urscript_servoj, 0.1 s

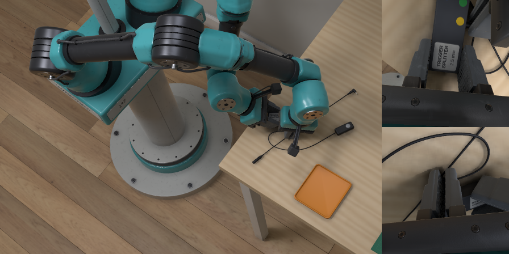R joints -28 66 82 -21 61 -82, 622 53 19, -24 -17 -96, -76 -58 29, 6. L joints -20 54 131 -112 55 164, 557 58 23, 51 38 -77, 58 -81 -1, 35. Camera 1075 -493 1539, -40 23 -89, 75 64 -17
servoj([-0.4839, 1.1573, 1.4266, -0.3710, 1.0709, -1.4240]) # right
rq_move(239) # right
servoj([-0.3469, 0.9344, 2.2815, -1.9632, 0.9567, 2.8566]) # left
rq_move(159) # left

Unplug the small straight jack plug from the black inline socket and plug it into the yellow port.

rq_move(199) # right
servoj([-0.3451, 0.9334, 2.2836, -1.9656, 0.9573, 2.8578]) # left
rq_move(118) # left
